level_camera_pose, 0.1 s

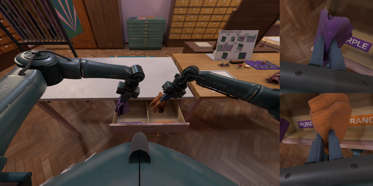R 138 419 358, -40 91 4, 91 40 2, 10. L -99 418 355, -41 91 5, 91 41 3, 11. Base. Head 0 45. Camera 1294, 0 71 71, 100 0 0
R534605339460591504591540502010 L475605339459591505591541503011 B500500500 E500500

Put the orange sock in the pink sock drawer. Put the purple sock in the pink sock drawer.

R535619339460591504591540502006 L476619339459591504591540503006
